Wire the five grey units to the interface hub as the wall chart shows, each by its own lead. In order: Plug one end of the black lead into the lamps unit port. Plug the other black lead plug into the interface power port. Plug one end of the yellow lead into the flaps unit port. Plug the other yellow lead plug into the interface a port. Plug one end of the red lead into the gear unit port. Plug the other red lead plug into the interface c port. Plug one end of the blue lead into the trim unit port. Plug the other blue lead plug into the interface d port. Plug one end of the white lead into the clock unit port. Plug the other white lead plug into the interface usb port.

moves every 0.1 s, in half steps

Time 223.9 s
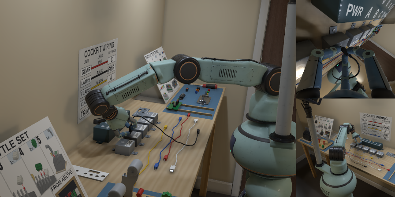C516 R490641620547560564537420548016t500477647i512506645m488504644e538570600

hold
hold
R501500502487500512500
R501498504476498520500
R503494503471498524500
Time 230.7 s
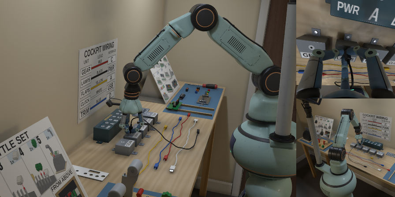C516 R490645620501600507559494581010t500487640i512505639m488504639e553523620

Ri517512508m483513508
Ri519515508m481516508
R499500498i509506503m491507503
Rt500498500i501501500m499501500
Ri497498499m503497499
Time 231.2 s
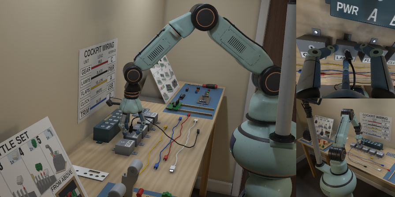C516 R490644620501600507559494581047t500471647i528517647m472517647e554523620

hold
hold
hold
R503486501496500500500t500503500i497498500m503498500
R503472503494500500500t500505500i495497500m505498500
R504470505492500501500m504498500
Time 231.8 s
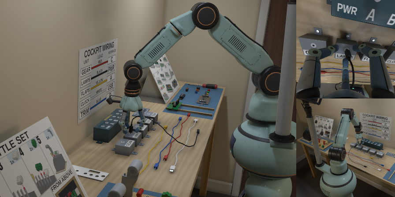C516 R490641621501600504559496581039t500473646i524514647m476514647e555521621

R506476504494500500500t500505500i495497500m505498500
R505482502496500501500t500505500i495497500m504497500
R503488503t500501500i498499500m501499500
R501494502497500499500t500506498i491495497m508495497
R500498500t500501500i499499500m501500500
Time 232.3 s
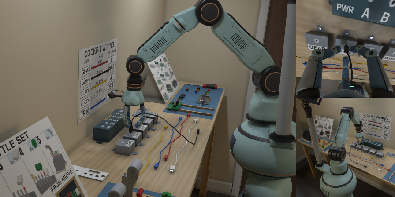C516 R491637621500600500559500581027t500478646i518511647m481511646e558518623

Rt500505498i493496497m507496497
Rt500508497i490494495m511494495
Rt500499501i502501501m499501501
hold
Ri509505504
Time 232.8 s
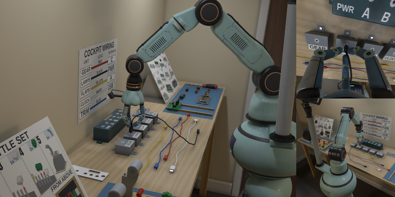C516 R491637621500600500559500581018t500482646i514508645m486508645e558518623

Ri504502502
Ri502501500
hold
hold
hold
R505500502t500505500i496498500m504498500
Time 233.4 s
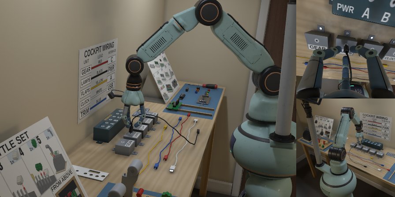C516 R491637621500600500559500581025t500480647i518511646m483510646e558518623

R510500504
Rt500505500i496498500m504497500
R503500501t500505500i496497500m504497500
Rt500505500i496497500m504497500
Rt500505500i496497500m504498500
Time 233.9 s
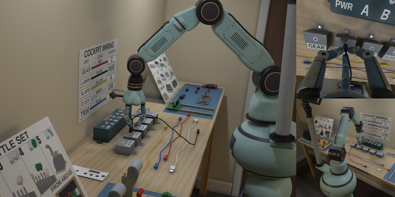C516 R493637622500600500559500581010t500488647i512507647m489506647e558517623

Ri496498500m504498500
Rt500505498i493496497m507496497
R498500501t500507496i491495495m509495495
R496500500t500508496i490494494m509495495
R496500500i491494495
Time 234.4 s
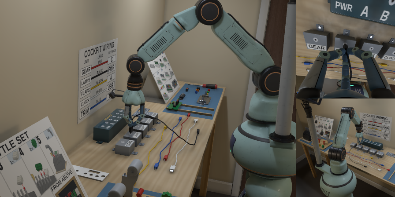C516 R492637622500600500559500581002t500491646i510506647m494503645e558517623

R495500498t500506497i492495495m505497497
R495500498t500505498i493495496
R495500498i494495496m504498498
R496502500m503498498
R498504501t500504498i495496497
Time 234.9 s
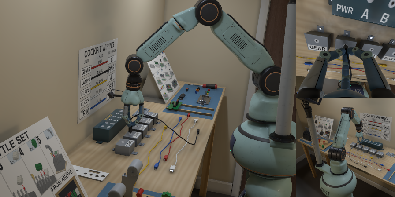C516 R491637622500600500559500581002t500491646i510507647m494503645e557518623

R500508500m502499499
R500510500m503498499
R500514500t500505498i494495497
R500518500i493495496m504498498
R500520500
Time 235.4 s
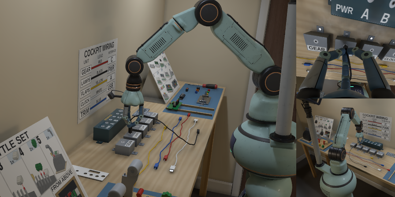C516 R491637622500600500559500581002t500491646i510507646m494503644e557518623

R500524500t500505497
R499522498
R500522500t500506497m504498499
R500522500t500508496i490493495m507497497
Rt500510495i488492493m509495496
Ri487491493m510495495
Rt500511495
Rt500510495
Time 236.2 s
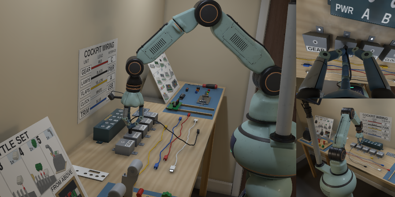C516 R491638622500600500559500581001t500491646i509506646m494502643e556519623

R500512500t500505497i492494495m505498498
R500502500t500497499i500499499m496503501
R499494498t500491501i506502501m490506503
R499486496t500490501i508503501m489507503
R496480495m490507503
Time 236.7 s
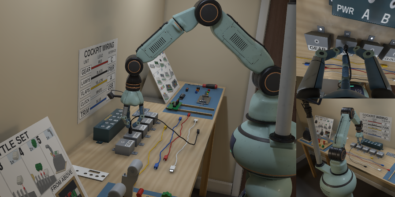C516 R491636621500600500559500581018t500482647i514508646m486508646e557518623

R497482497t500497500m496503501
R499490498i501501500
R501496497
hold
R500500500
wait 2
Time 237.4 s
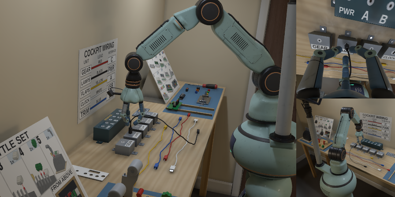C516 R490634621500600500559500581022t500481647i517510647m483510647e558517623

hold
R489478483502494499500
R480460467504486499500
R490462474506476498500
R506474493507468497500
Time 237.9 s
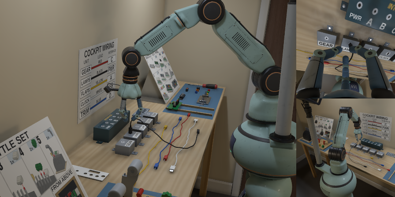C516 R488628616501600503548496588022t500481647i517510647m483510647e559516620

R514480503507464497500
R516482507507464497500
R518484508507464495500
R521486509509464494500
R523488508508464493500
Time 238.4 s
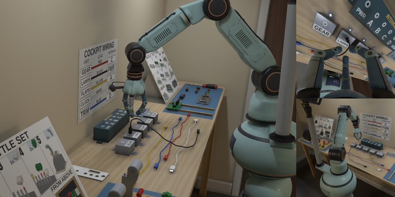C516 R492623618502599511519489598022t500481647i517510647m483510647e563512619

R525490507508464493500
R525490509508464493500
R528490510508464493500
R528492510507464491500
R529492512507464491500
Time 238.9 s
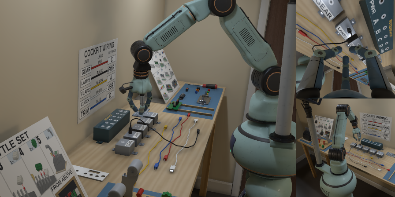C516 R500620621504598519484482597022t500481647i517510647m483510647e567508618

R530494512506464489500
R531494513506464489500
R533496513508464488500
R533496513508466488500
R534496514506466487500
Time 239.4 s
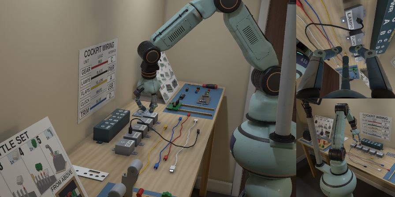C516 R509619625507596528448480583022t500481647i517510647m483510647e572505618

R536498514506466487500
R536498514506466487500
R536498514507464486500
R536500516507464484500
R536500516505466485500
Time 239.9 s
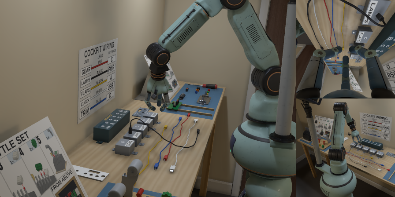C516 R519618629509593536421484560022t500481647i517510647m483510647e576501618

R538500515504468483500
R538500515506468483500
R536500516506466483500
R538500515506466483500
R538500515506468483500
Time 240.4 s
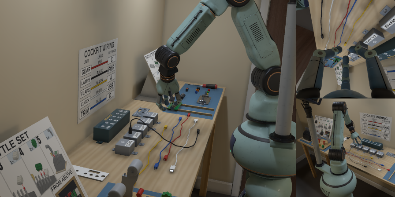C516 R529618634511590543405496532022t500481647i517510647m483510647e581499618

R538500515505468481500
R538502515505468481500
R536502514505468481500
R536502514504468479500
R536502516504470479500
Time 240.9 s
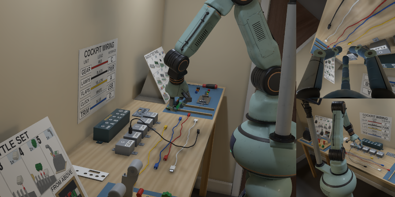C516 R539619638513585550401513502022t500481647i517510647m483510647e584497618

R536504516504470479500
R534506515504470477500
R533508513504470477500
R533508513504470477500
R533508513504470477500
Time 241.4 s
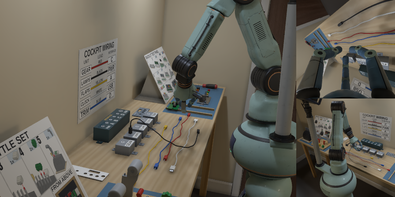C516 R548620641514581557408532478022t500481647i517510647m483510647e585496617

R533510513504470477500
R530514512503472475500
R529516512503472475500
R526516511503472475500
R526518511503472475500
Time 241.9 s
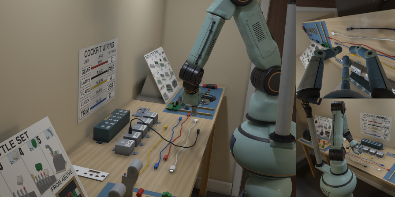C516 R557624645516575564429554454022t500481647i517510647m483510647e583498616

R525522509502474473500
R523526508502474473500
R521528509504474473500
R521530509504474473500
R518534508502474473500
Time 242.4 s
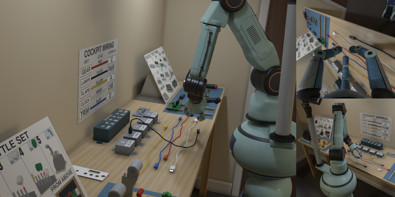C516 R562631647518570570455569443022t500481647i517510647m483510647e574503612

R515538505502476473500
R514536503501478476500
R510528504500482478500
R508520503500488485500
R505512502501492491500
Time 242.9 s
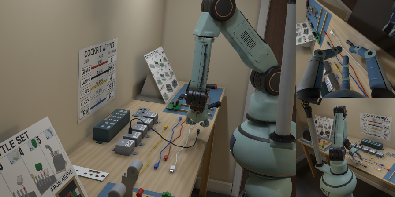C516 R566639649519565574482576438022t500481647i517510647m483510647e565512608

R503506501
R502504499499498498500
R500502500
hold
hold
hold
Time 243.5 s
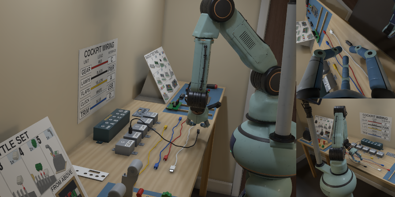C516 R566640649519565574484576437022t500481647i517510647m483510647e564513608

R506518519500494500500
R510538537500486500500
R513546542500484500500
R512542540500486500500
R508536531
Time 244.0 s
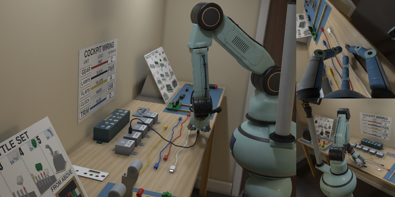C516 R568649657512564576491577436022t500481647i517510647m483510647e556521611

R504530520501496502500
R502524510
R501518504
R500510500
hold
